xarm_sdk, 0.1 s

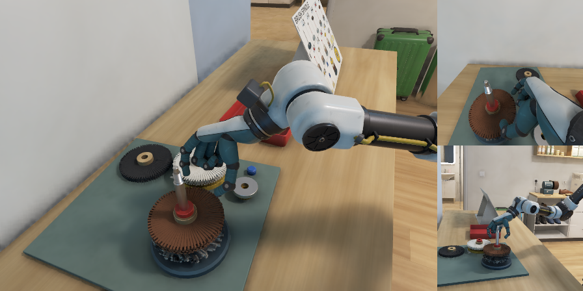R 543 -392 904, 36 43 -83, 77 -64 0, 41, tips 15 8 117, 15 85 118, 6 44 74, -10 40 66, -21 39 59. Base. Camera 484 -56 1250, 6 -78 -62, -100 -2 -6
arm.set_servo_cartesian([543.3, -391.6, 904.3, 180.0, -34.3, 50.0])
arm.set_gripper_position(365)
arm.move_thumb(14.7, 8.2, 117.2)
arm.move_index(14.7, 85.2, 117.9)
arm.move_middle(6.1, 43.7, 74.2)
arm.move_ring(-10.2, 40.2, 65.8)
arm.move_little(-21.3, 39.4, 59.2)
base.move(0.0, 0.0, 0.0)

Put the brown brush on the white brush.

arm.set_servo_cartesian([546.9, -385.6, 898.6, 179.9, -34.4, 50.1])
arm.set_gripper_position(321)
arm.move_thumb(15.7, 13.2, 109.2)
arm.move_index(15.7, 80.2, 109.9)
arm.move_middle(6.1, 43.9, 73.6)
arm.move_ring(-10.2, 40.1, 65.5)
arm.move_little(-20.9, 39.4, 59.3)
base.move(-0.1, 0.0, 0.0)
